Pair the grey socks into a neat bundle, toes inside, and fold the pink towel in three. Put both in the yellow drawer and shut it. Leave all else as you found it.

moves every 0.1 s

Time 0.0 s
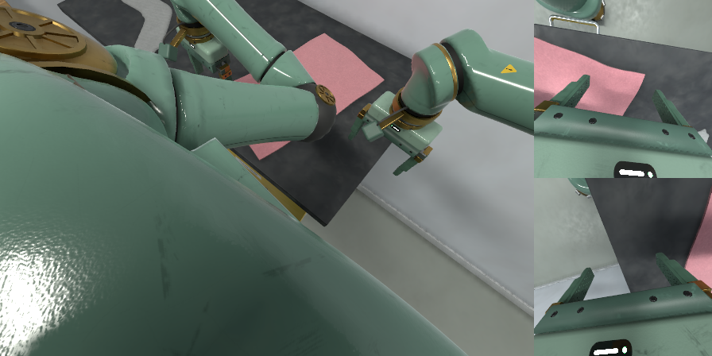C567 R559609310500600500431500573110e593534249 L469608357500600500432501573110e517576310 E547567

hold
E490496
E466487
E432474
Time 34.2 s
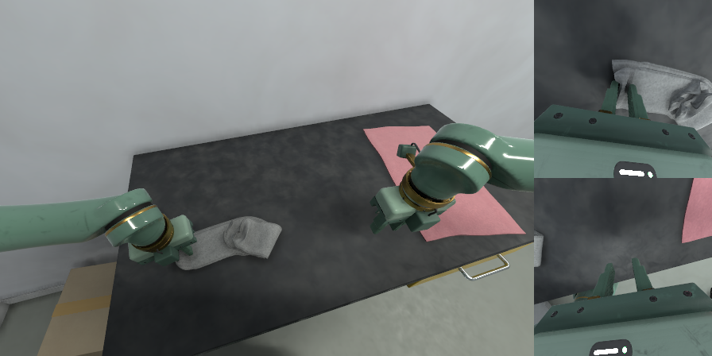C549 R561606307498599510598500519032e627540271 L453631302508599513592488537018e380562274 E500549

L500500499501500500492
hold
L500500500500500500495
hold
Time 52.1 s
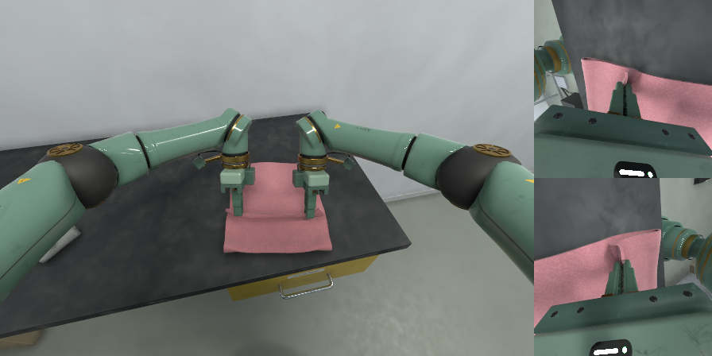C549 R528627327500588452511452413004e576562303 L484628327501588452513548587003e433563304 E500549

R500490509503500500500 L499490509502500501500
R500486513505500500500 L500486512505500501500
R500483519509501500500 L500483518510499501500
R500483525513502499500 L499483524514498501500
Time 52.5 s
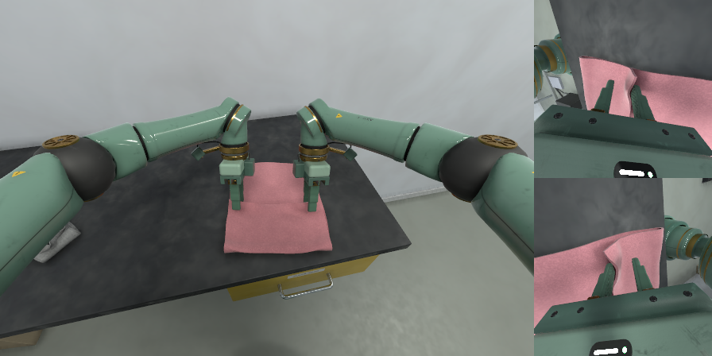C549 R528622333500591459511459410032e576558303 L483623333500591458512542590032e433559305 E500549

R500486532517503499500 L498485531517496501500
R500490538520504499500 L497490536520494502500
R501496543521505499500 L496496542520493502500
R501500544519505499500 L496500542519493502500
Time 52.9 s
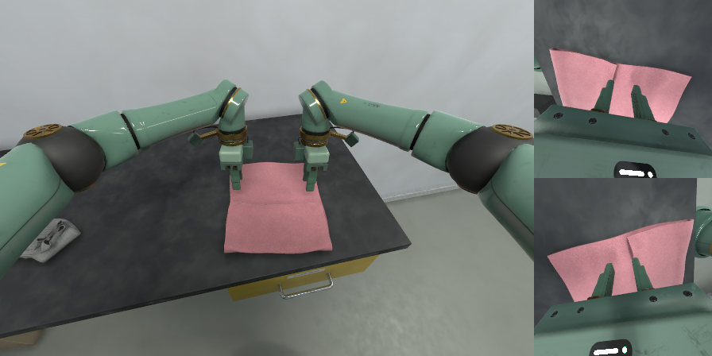C549 R528618349500599484505484401032e576555304 L482619348500599483504517599032e431555305 E500549

R501501529512504499500 L498501528512495502500
R500500511
L500500501
hold
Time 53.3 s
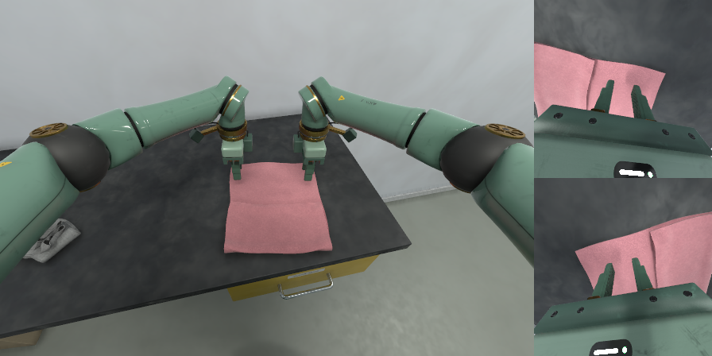C549 R528618356501600494501494400032e574555304 L482619355499600494499506600032e433555306 E500549

hold
hold
hold
R500500499 B501500500
B503500500
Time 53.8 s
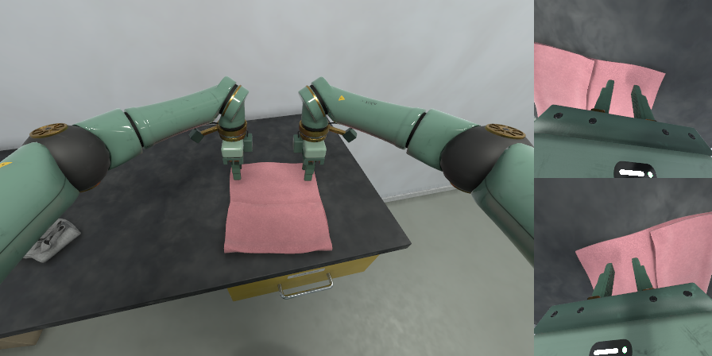C549 R528618356501600494501494400032e575555305 L482619355499600494499506600032e433555306 E500549

B507500500
B511500500
B514500500
B517500500
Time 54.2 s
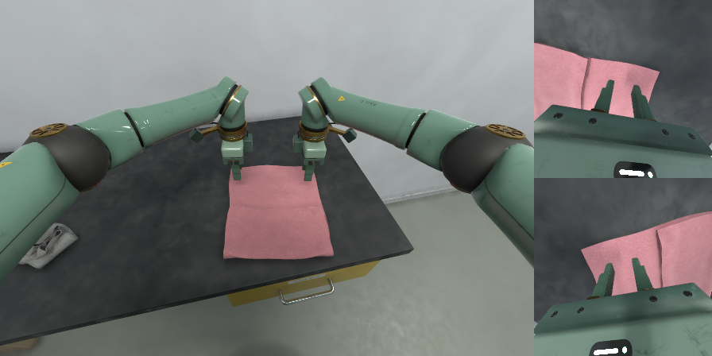C549 R528618356501600494501494400032e575555304 L482619355499600494499506600032e433555306 E500549

B519500500
B520500500
B521500500
B521500500
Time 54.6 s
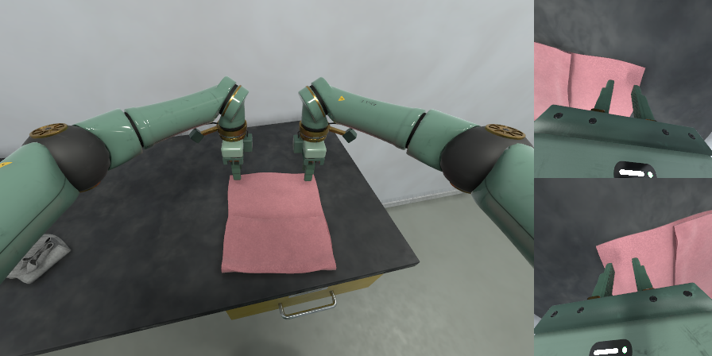C549 R528618356501600494501494400032e575555304 L482619355499600494499506600032e433555306 E500549

B520500500
B518500500
B516500500
B513500500
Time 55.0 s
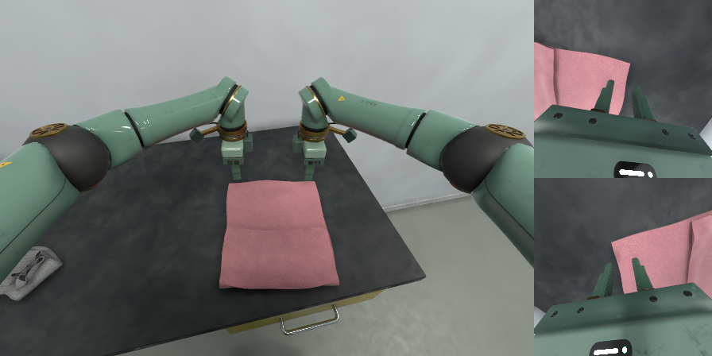C549 R528618356501600494501494400032e575555304 L482619355499600494499506600032e433555305 E500549

B509500500
B506500500
hold
hold
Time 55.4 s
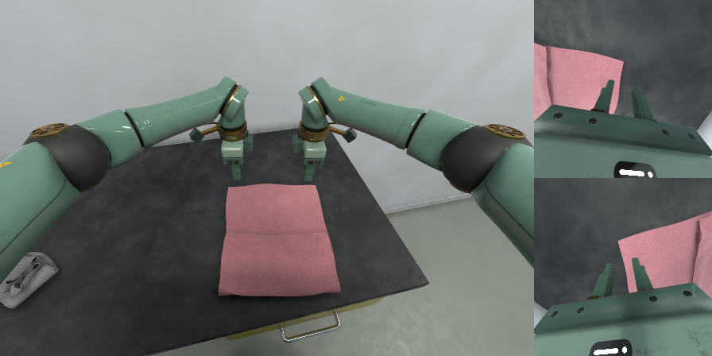C549 R528618356501600494501494400032e575555304 L482619355499600494499506600032e433555305 E500549

hold
R499516497 L503516494
R498532495 L505532490
R498535495 L505534490500500499500
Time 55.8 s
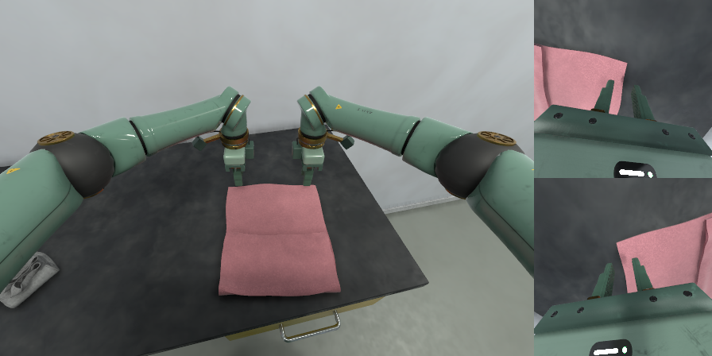C549 R528625355501600494501494400032e574559304 L483626353499600493499507600032e433559305 E500549

R498524497 L503523495
R499512498 L501511497
hold
L500501500
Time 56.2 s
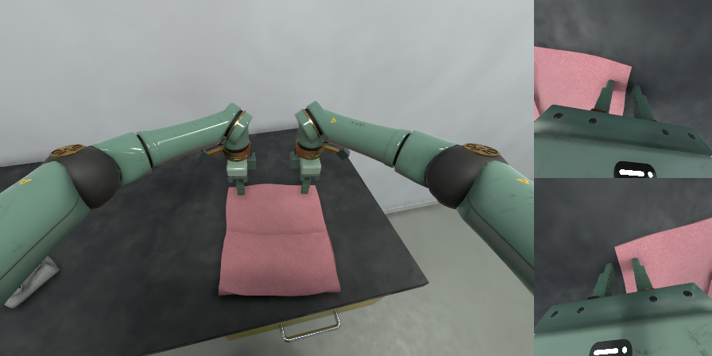C549 R527631355501600494501494400032e572562303 L484632352500600494499506600032e434563304 E500549

hold
hold
R500502499500500501468 L499501500500499500468
hold
